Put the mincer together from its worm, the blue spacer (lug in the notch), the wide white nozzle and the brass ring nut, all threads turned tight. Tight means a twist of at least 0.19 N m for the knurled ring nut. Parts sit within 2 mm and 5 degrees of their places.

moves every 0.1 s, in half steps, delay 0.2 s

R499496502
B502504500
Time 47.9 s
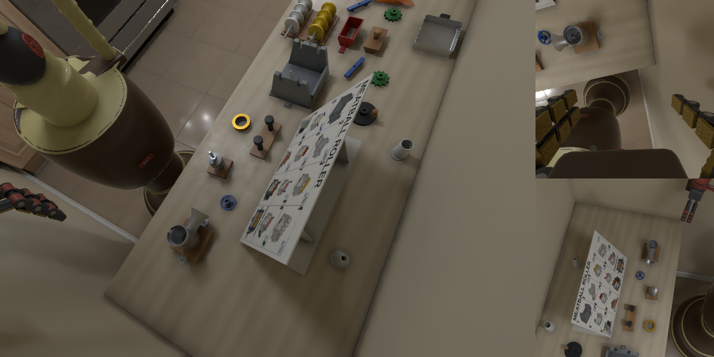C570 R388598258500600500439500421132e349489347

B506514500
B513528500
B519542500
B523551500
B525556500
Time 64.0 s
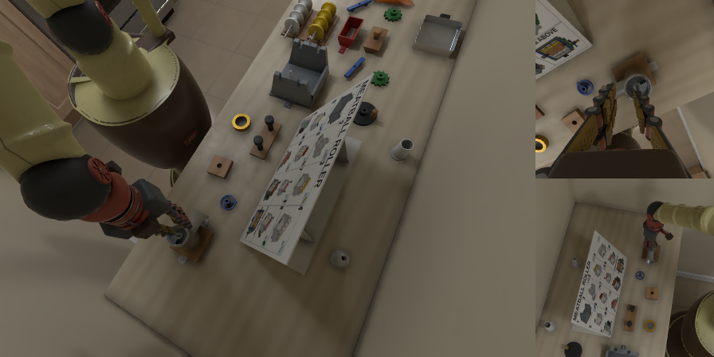C570 R438632274501600500419500441030e400498349

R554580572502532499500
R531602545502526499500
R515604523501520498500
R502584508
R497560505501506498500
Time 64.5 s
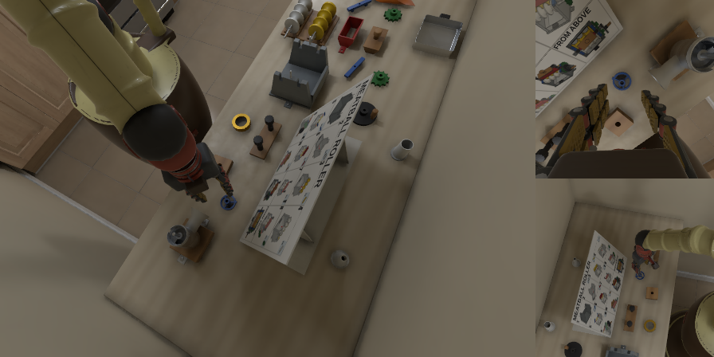C570 R455645294499600499407499463052e408500352

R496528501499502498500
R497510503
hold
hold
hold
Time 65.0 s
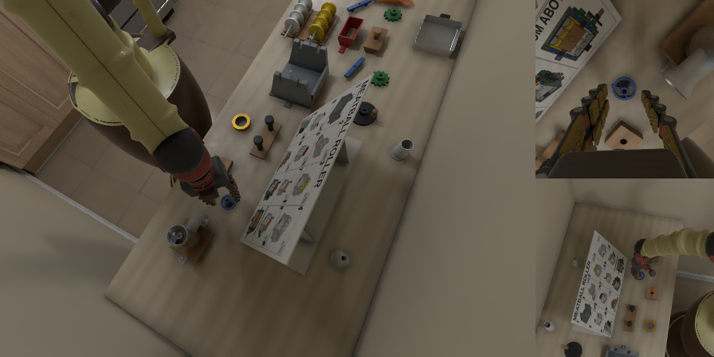C570 R455658295500600499405500468052e414506346

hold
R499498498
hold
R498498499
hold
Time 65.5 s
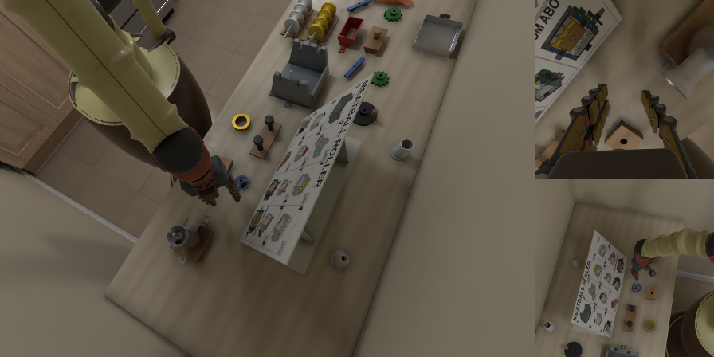C570 R455658295500600499405500468052e414506346

hold
hold
R512496521
R525496545
R537496564
R540496570
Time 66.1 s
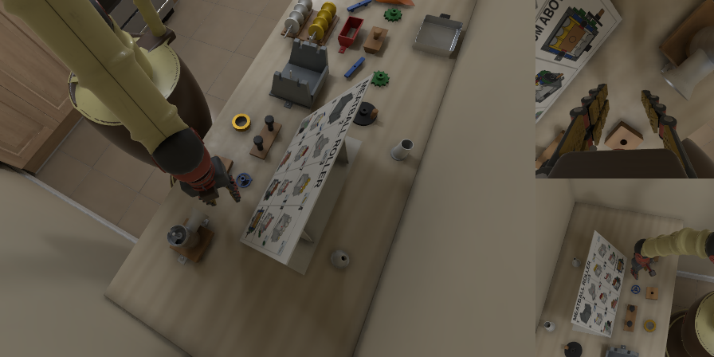C570 R456659296501600499405500468052e414506346

R536496561
R525498545
R511498524
R502498508
hold
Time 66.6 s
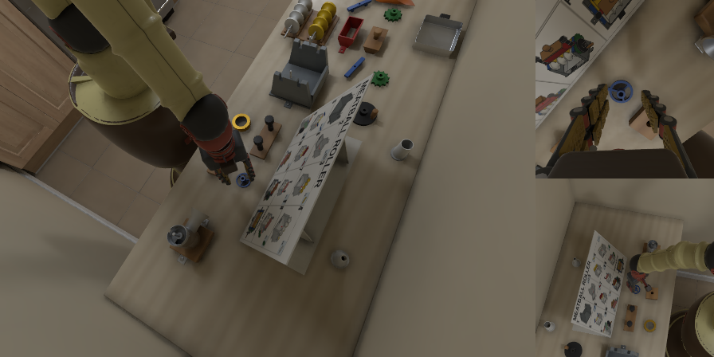C570 R465658310500600499405500468052e418505353

hold
hold
R496516501502500499482
R496534501
R496542501
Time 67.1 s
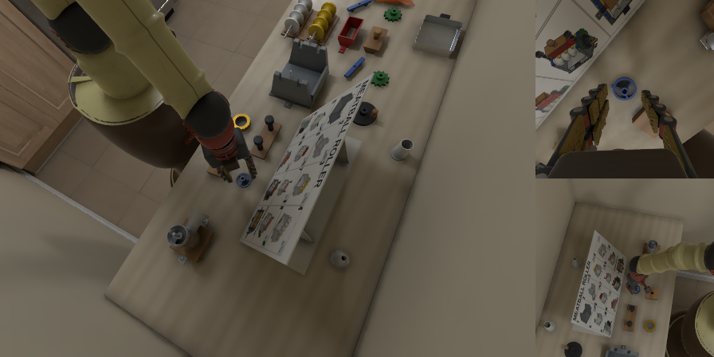C570 R466658311500600499405500468052e418505354

R500530500
R498516501
hold
hold
hold
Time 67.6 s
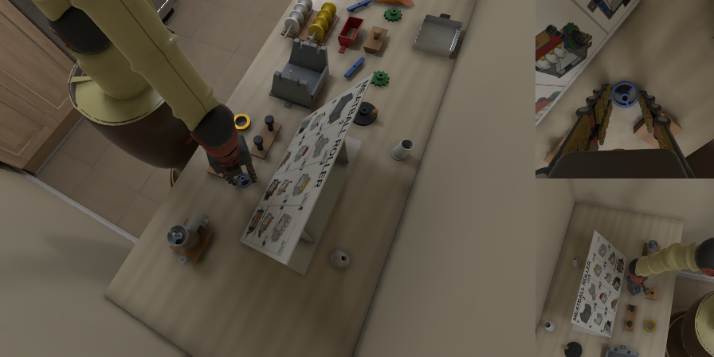C570 R466667312500600500405500468037e422509350

hold
hold
hold
R498496501500500500466
hold
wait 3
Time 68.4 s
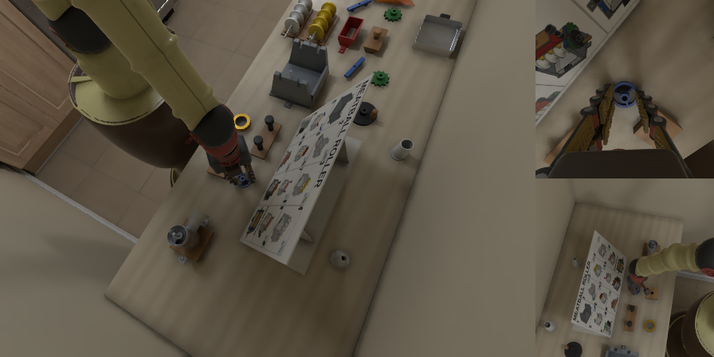C570 R466667312500600500405500468034e422509350

hold
hold
hold
hold
hold
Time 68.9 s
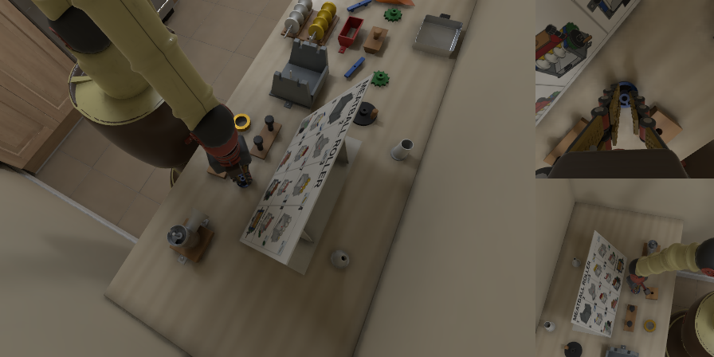C570 R466667312500600500405500468014e422509350

hold
hold
R498474501499494498500
R498448501499484498500
R498418499500460500500
R496404499501436502500
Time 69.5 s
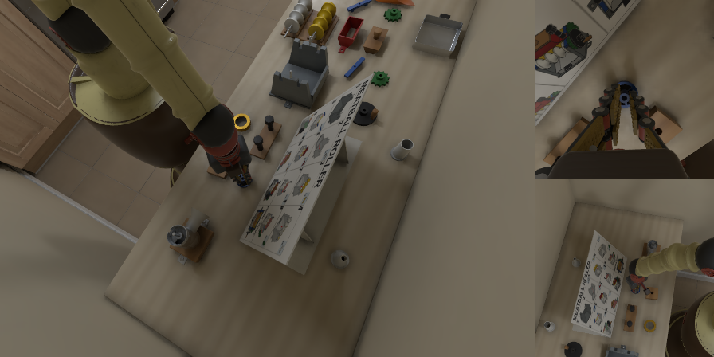C570 R466666312501600500406501467013e422509350

R495402495500420500500
R491412490500414500500
R484424482501414502500
R480432472501414502500
R471444464501414502500
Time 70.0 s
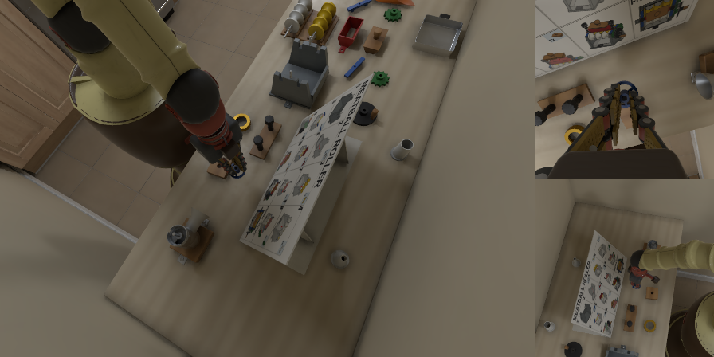C570 R465646311501600499430501428013e410499360

R465454458500414500500
R461466451498414501500
R460474447498414501500
R458484445499414502500
R456492446499414502500
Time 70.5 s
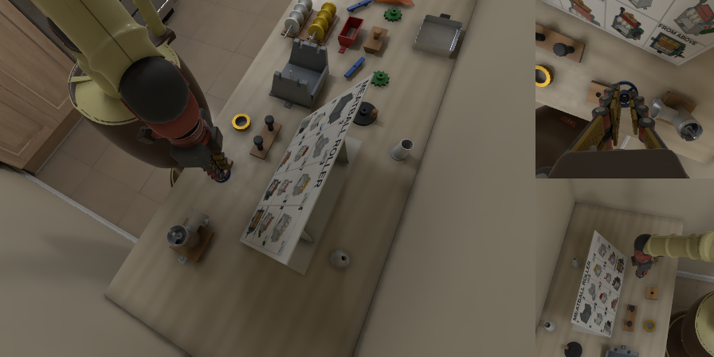C570 R459632303501600500498500400013e403495362

R455496444498414501500
R453498443498414501500
R450498439498414501500
R446500434498414501500
R442502429498420501500
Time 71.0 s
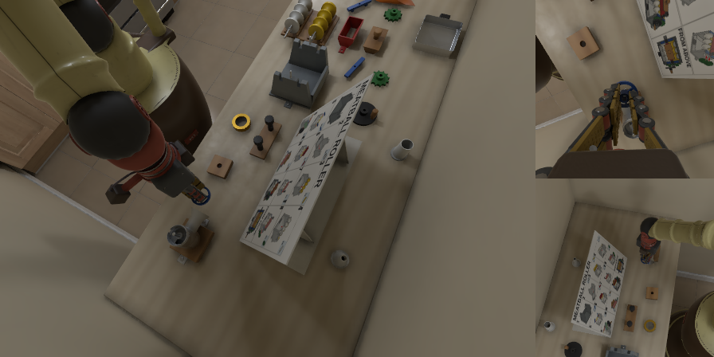C570 R447629288500600500572500431013e400496357

R441508430499428502500
R452514441498452501500
R468520461498476501500
R485512483
R495502497
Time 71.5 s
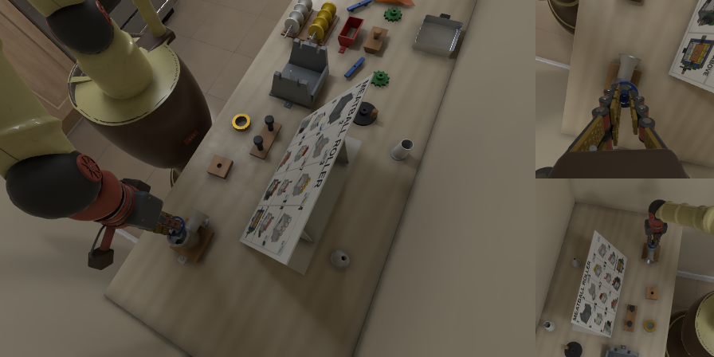C570 R433631271500600500599500487013e398499347

hold
hold
hold
hold
hold
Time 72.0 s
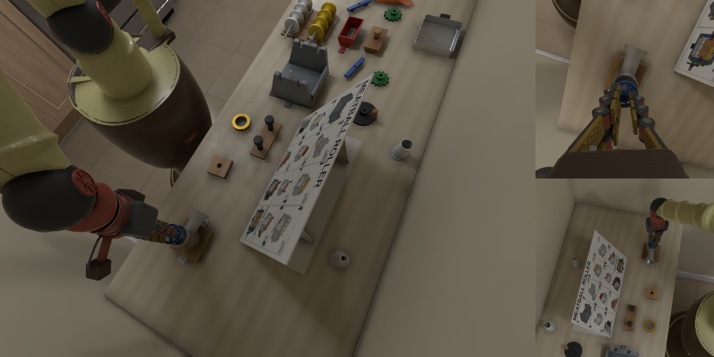C570 R431633268500600499600500490013e398499345

R499496504
R500496506
hold
hold
hold
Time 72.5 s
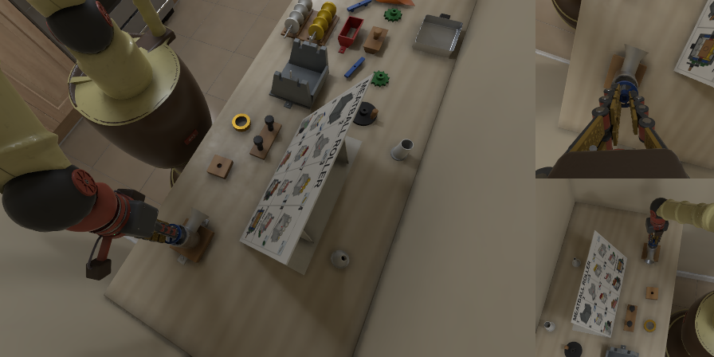C570 R431633268500600499600500490013e398499345

R501502502
R501508502
R499508504
hold
R499498502
R499500502
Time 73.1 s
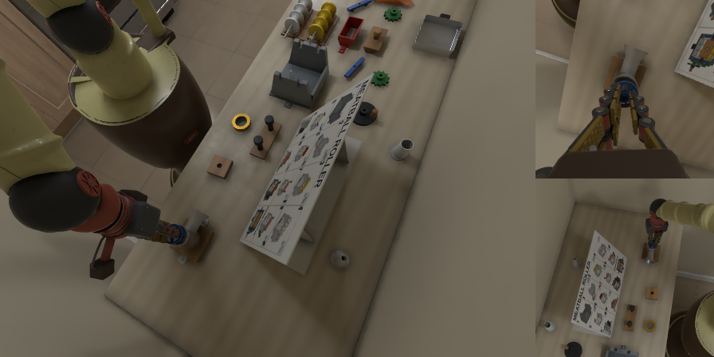C570 R432635268500600499600500490013e398500344

hold
R499502504
R501502502
R499502502
R499500502
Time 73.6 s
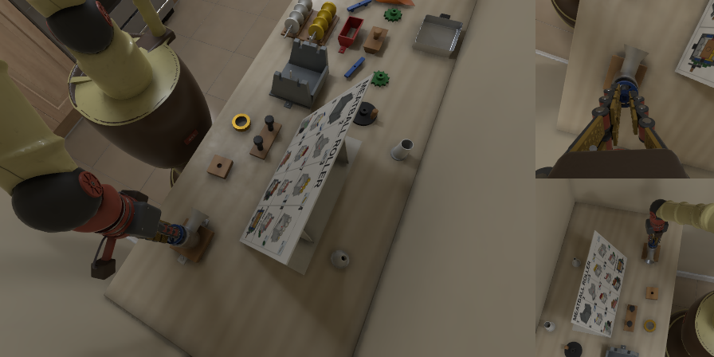C570 R432635268500600499600500490013e398500344

hold
hold
hold
R501508502
R501518502
R501518502
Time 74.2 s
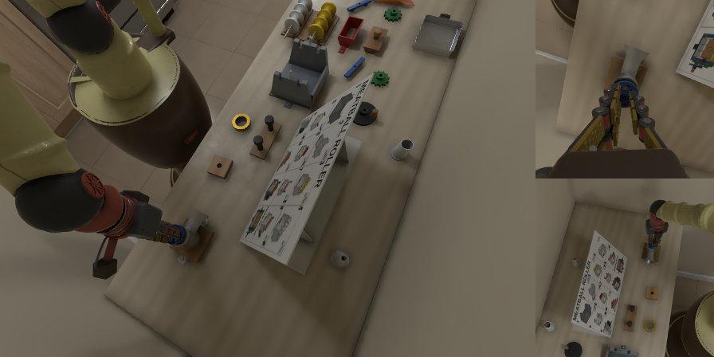C570 R431636268500600499600500490013e399500344

R501506502
R499498502
R497498505
R499502502
R499504502
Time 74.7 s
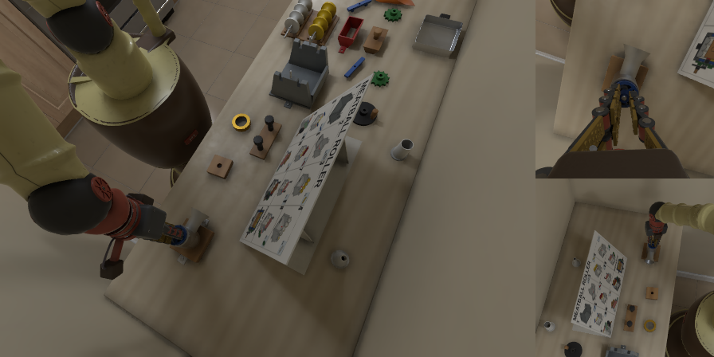C570 R432640268500600499600500490013e399502342

R501504502
R501504502
R499504504
R499504502
R499502502
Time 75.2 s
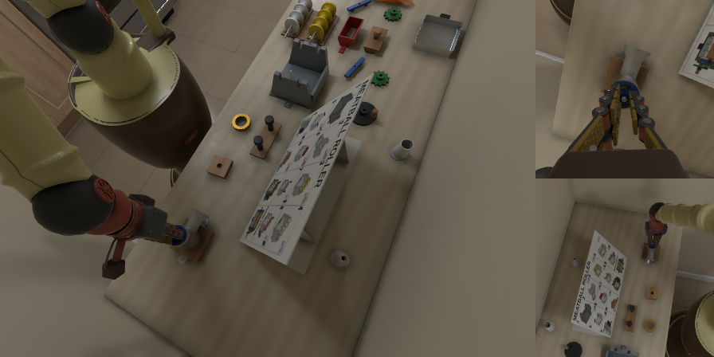C570 R432641268500600499600500490013e400502341

hold
hold
R499498502500498500513
hold
hold
hold
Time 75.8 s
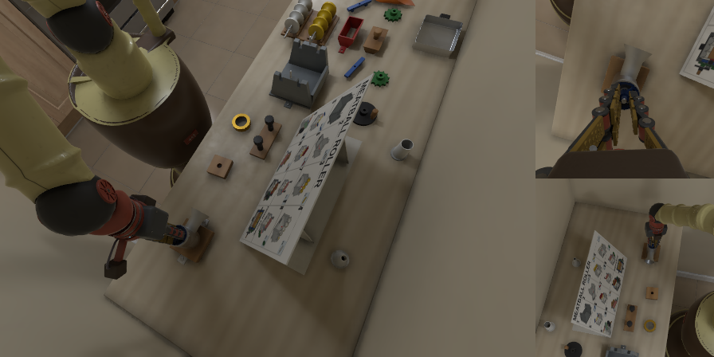C570 R432642268500600499600500491012e400503341

hold
hold
hold
hold
hold
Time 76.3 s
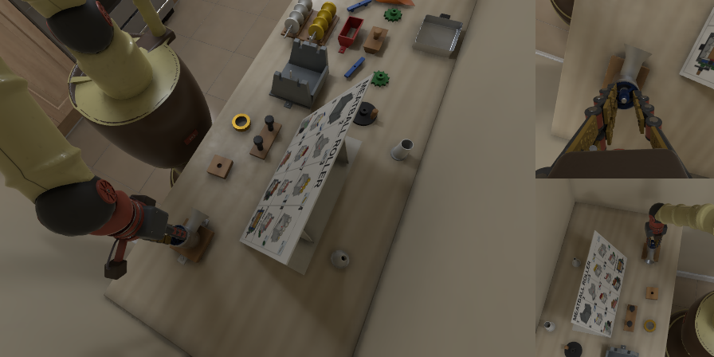C570 R432642268500600499600500491025e400503341

hold
R499472504500500500530
R502442508500502500500
R515412523498508501500
R528406548500514500500
R547424576500518500500
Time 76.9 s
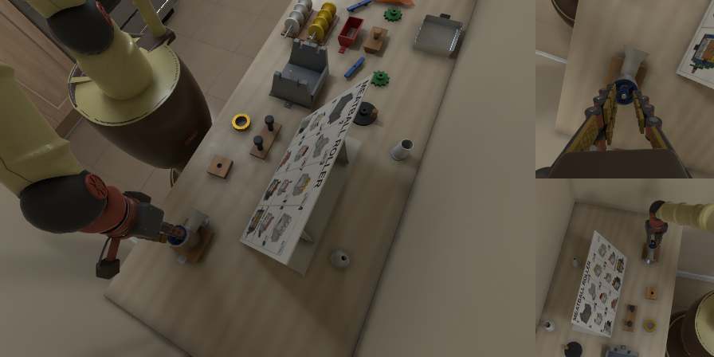C570 R432637269500600499600500491026e399501344

R560450595500522500500
R569478605500524500500
R572490607502526499500
R574496608501528498500
R574498608501530498500
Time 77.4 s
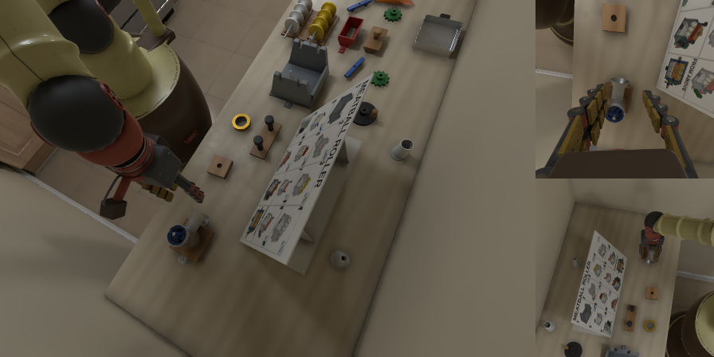C570 R444622287500600498597500475056e397493361

R574498606501530498500
R575498603503532497500
R579498602503534497500
R579498602503536497500
R580498600501536498500
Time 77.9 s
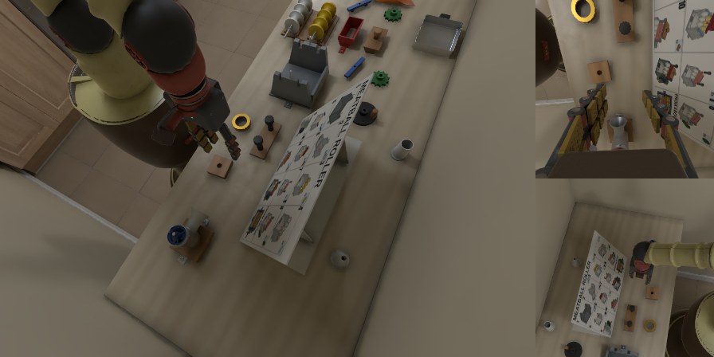C570 R465622316500600498585499448055e398492371

R582498597501536498500
R585498596503536497500
R589498593503538497500
R592498588503538497500
R597498585503538495500
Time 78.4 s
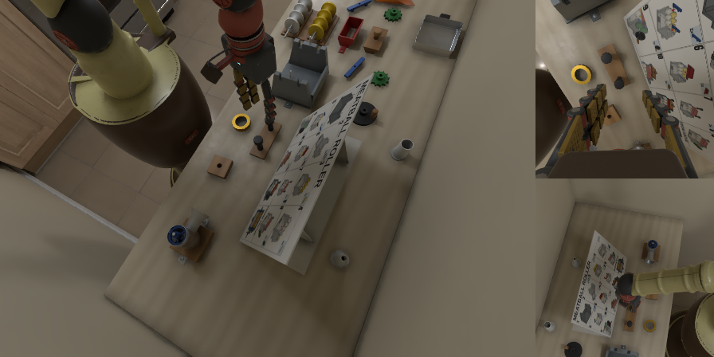C570 R485622338500600498568498426055e406493375

R600498580503540495500
R602498575503540495500
R608496567501538498500
R614496559501538498500
R621498545503538497500
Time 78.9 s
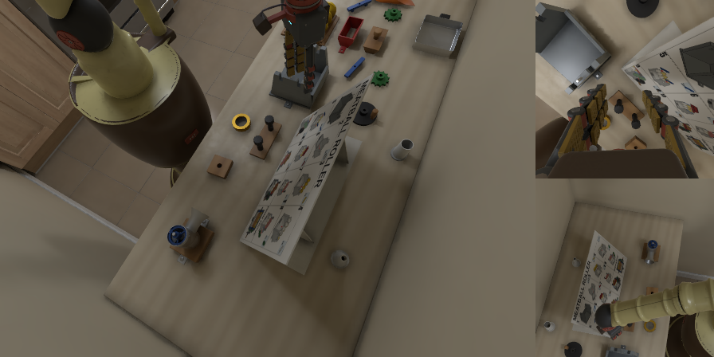C570 R512622360501600498536498407055e421497379

R622500528503536495500
R624498504501536496500
R622496482501536496500
R617498457501534496500
R609498436501532496500
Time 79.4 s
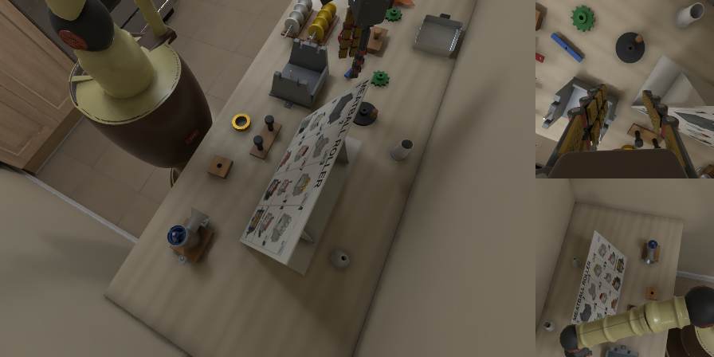C570 R543622367501600498504498400056e443508380

R595498417501532496500
R585498405501530496500
R573506396501528496500
R563520393501526496500
R551548400499526496500
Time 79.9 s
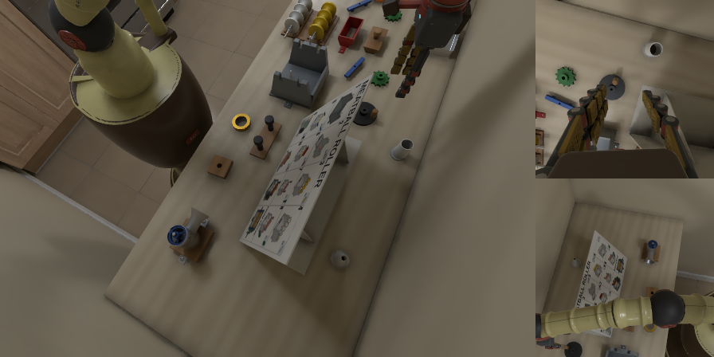C570 R569622349502600499477500403055e464527372

R539574416499524498500
R522592446499518498500
R510594468499514496500
R499578488499510496500
R495554495
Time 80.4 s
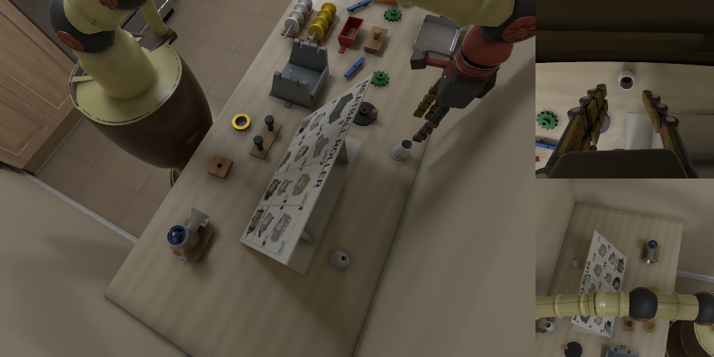C570 R579638329502600500459501409055e477549360

R496524499
R496510499
hold
hold
hold
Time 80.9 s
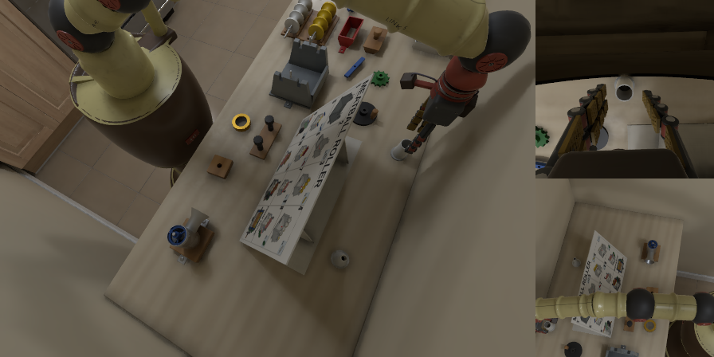C570 R580648328503600499456501410056e478554359

hold
hold
R494494500
R491494498
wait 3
R497522503500500500494
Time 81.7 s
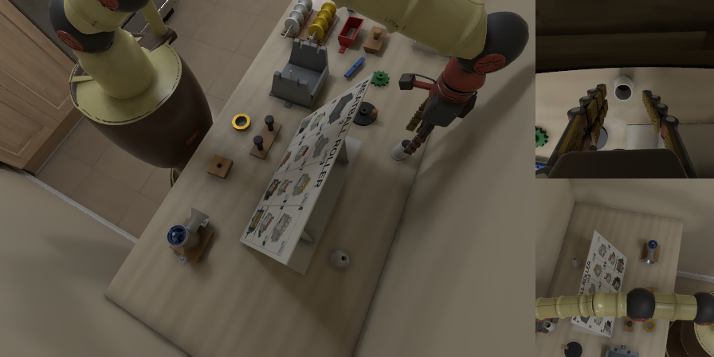C570 R579648327504600499456501410055e478553358

R496546507
R493558506
R497542503
R496520499500500500500
R496504499
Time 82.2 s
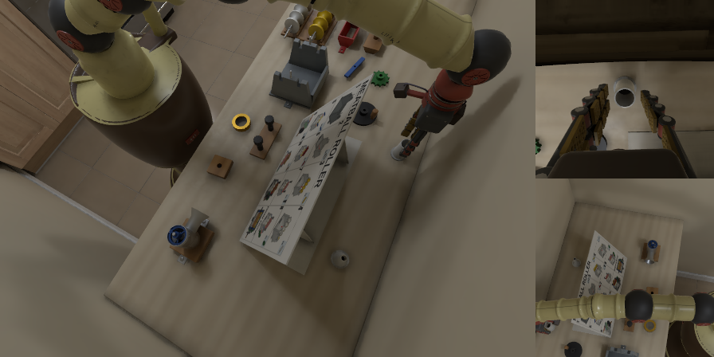C570 R579657328503600499456500410049e479557359

hold
hold
R496496501500500500460
R496496501500500500460
R496496501500500500460
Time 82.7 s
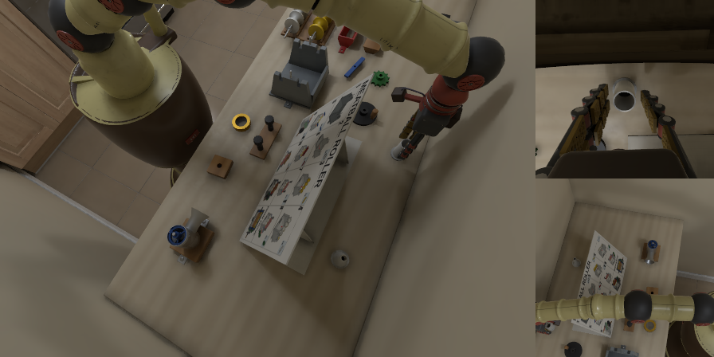C570 R579659328503600499456500410049e479559358

hold
hold
R496496499500500500460
R496496499500500500462
hold
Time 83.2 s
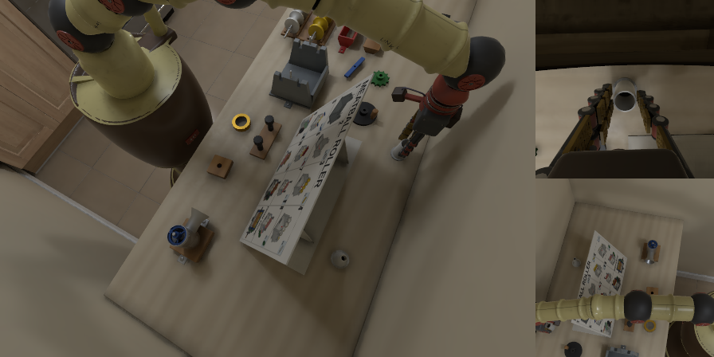C570 R579659328503600499456500410034e480559358

hold
hold
hold
hold
R494472500
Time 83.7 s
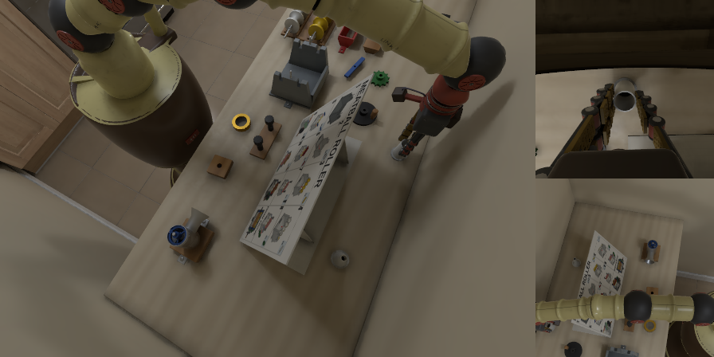C570 R579659328503600499456500410031e480559358

R494444500
R491406498
R484388496
R477374492
R470372488
R460372484500502500500
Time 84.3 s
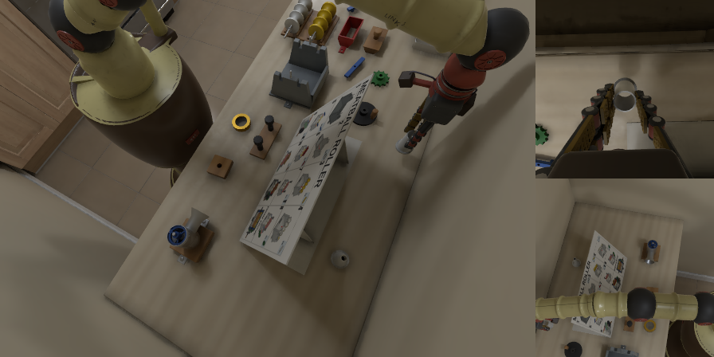C570 R578644328503600499456500410031e476550359

R453374482500504500500
R446376478501508502500
R443378477501510502500
R439382476501512502500
R434386473501514502500
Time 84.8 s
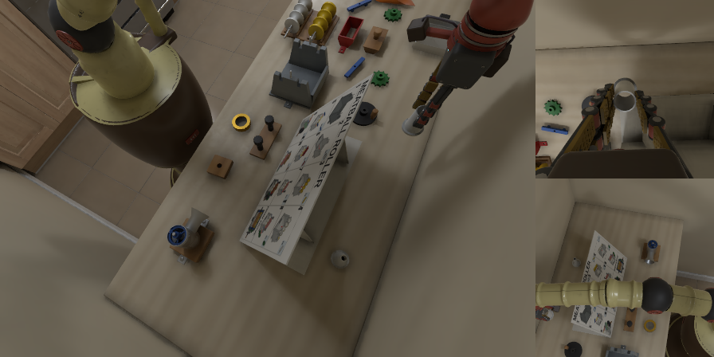C570 R570616325504600498454500411031e466532359

R422394468501514502500
R411408463501516502500
R396428457501516502500
R387448453501518502500
R380470451501518502500
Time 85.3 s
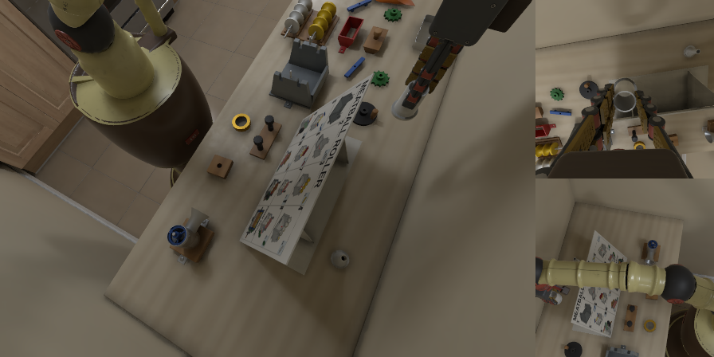C570 R551587317503600498443500418031e451516359

R378486449501520502500
R376496450501520502500
R376498450501520502500
R376500450501520502500
R378506449499520502500
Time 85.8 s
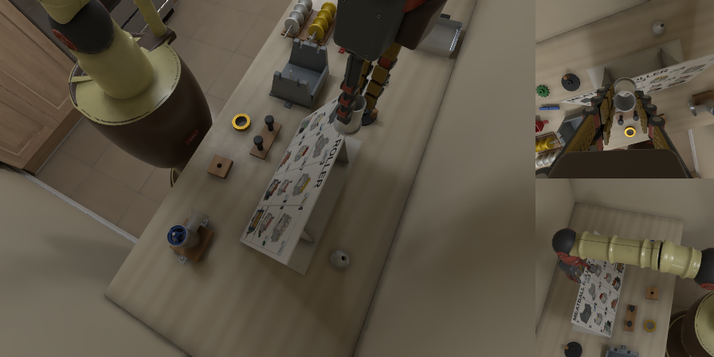C570 R522580305503600498431501428031e429501359

R378514449499520502500
R380522449499520502500
R380532451501520502500
R384538452501520502500e461486494
R387548453501518502500
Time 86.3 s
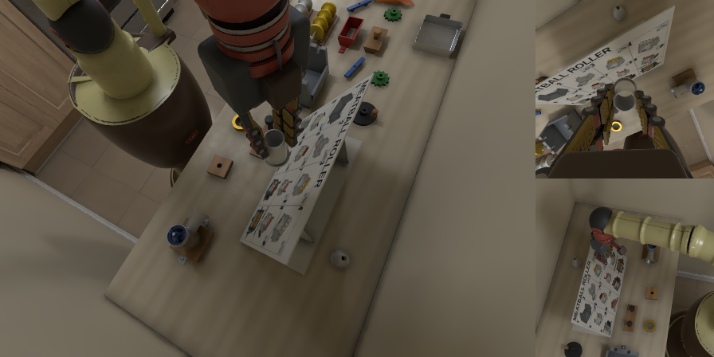C570 R492583293503600498420501441031e411494361

R389552454498518501500
R390560456499518502500
R392558456499516502500
R392560456499514502500
R394562457498514501500
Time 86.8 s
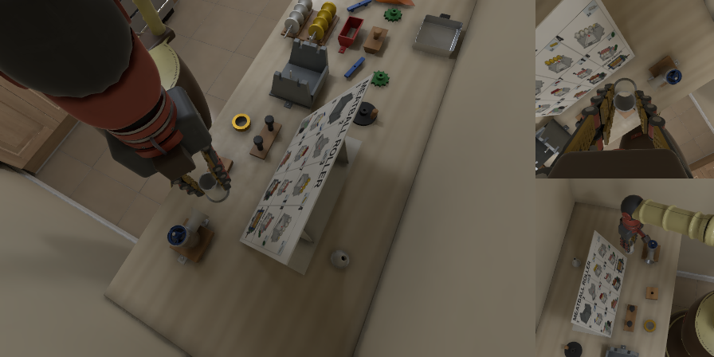C570 R464596282502600498411501455031e400492361

R399570460498514501500
R407576464498512501500
R426586473499510502500
R448586479499506502500
R472574489499504502500
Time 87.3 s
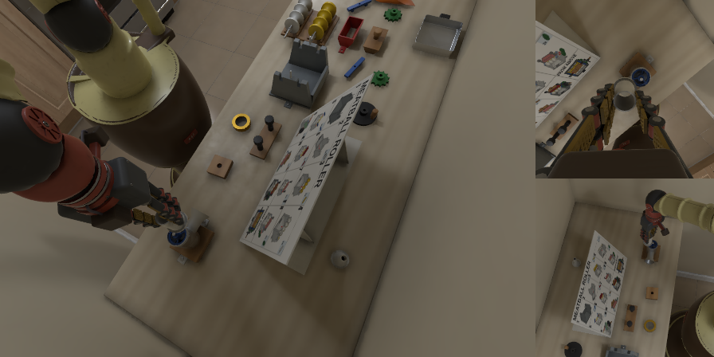C570 R438613271502600498406501466031e395494355

R487552497
R497526503
hold
hold
hold
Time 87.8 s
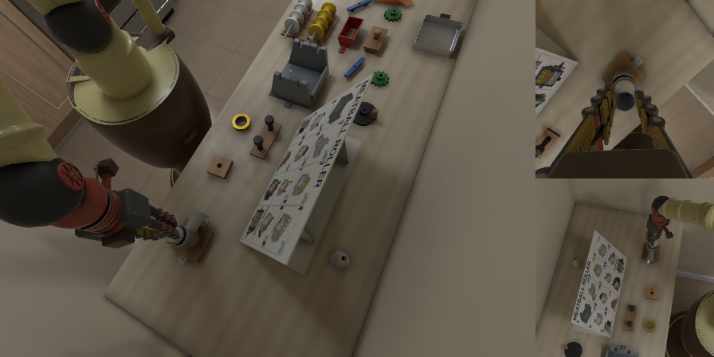C570 R431630268501600498405500469031e397498348

hold
R502498501
R503498503
hold
hold
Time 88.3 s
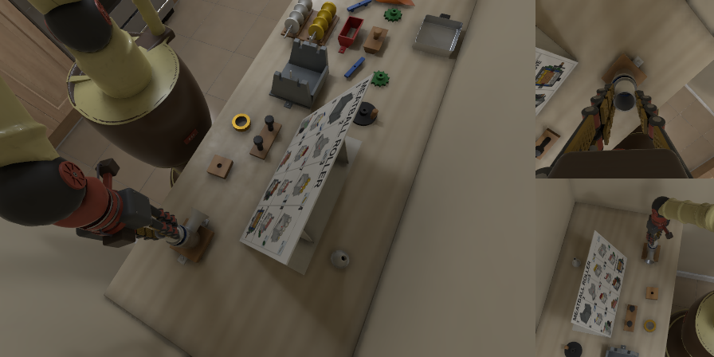C570 R431630268501600498405500469031e397498348

hold
R501504502
R501510502
R501512502
hold
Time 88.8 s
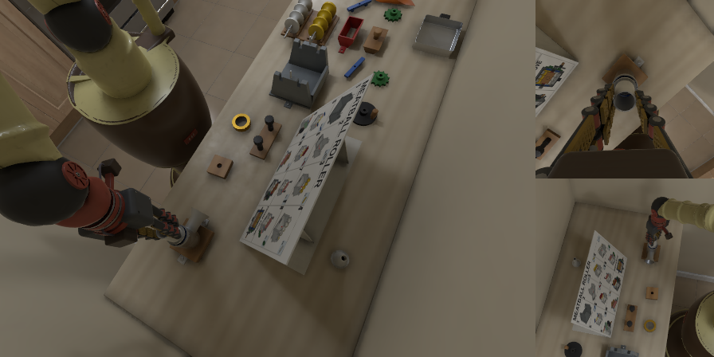C570 R431631268501600498405500469031e397498347

R499500502
hold
R499502502
R499504502
hold
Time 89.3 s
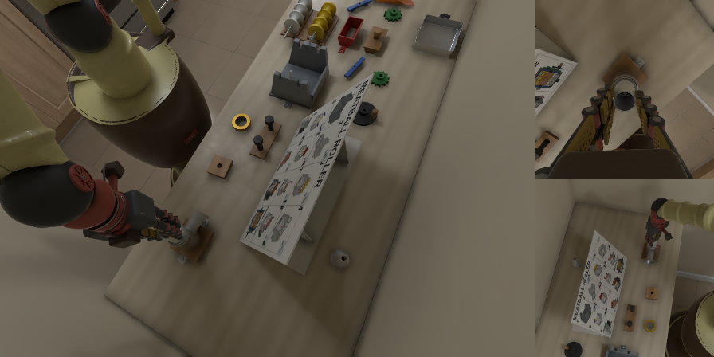C570 R431632268501600498405500469031e397499346

R499500502
hold
hold
R499500502500500500519
hold
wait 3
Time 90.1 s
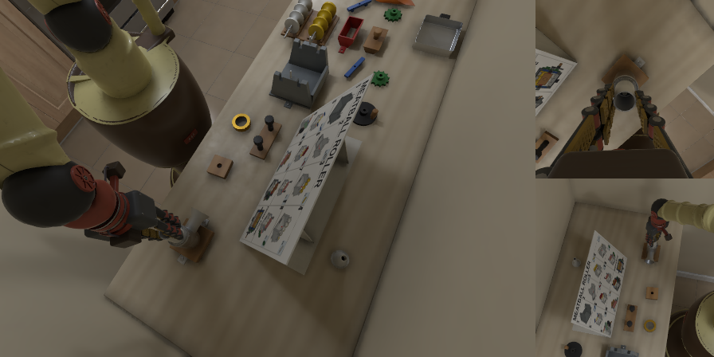C570 R431633268501600497405500469032e398499346

hold
hold
hold
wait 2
R501470504500500500531
R503444512500496500500
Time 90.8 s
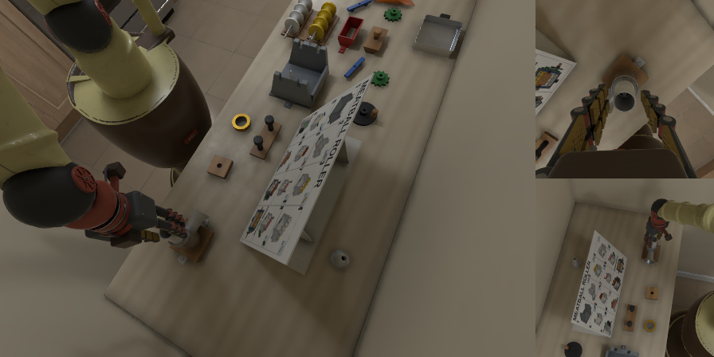C570 R431633268501600497405500469050e398499346

R513432544500482500500
R525448587500466500500
R534466613500452500500
R539482622501442502500
R539494624501434502500
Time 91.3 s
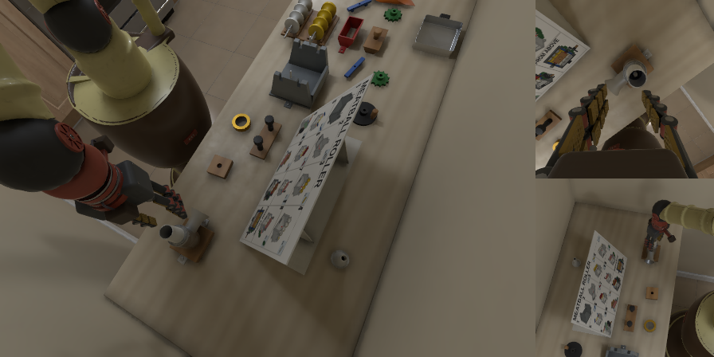C570 R434623276501600497409500458054e395494356

R539500622502428501500
R536500621502424501500
R536500619502420501500
R536498619504420501500
R535498617504420501500
